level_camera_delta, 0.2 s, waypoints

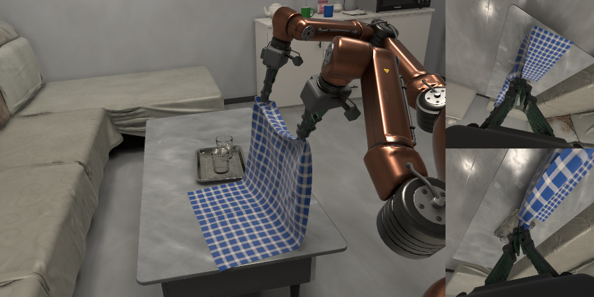R 121 414 1263, -27 95 15, -47 0 -88, 2. L 190 403 911, -20 83 52, -93 1 -37, 2. Camera 786, -3 43 90, 100 7 0

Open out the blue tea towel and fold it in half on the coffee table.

R410420480513492525498 L410410480524479513498
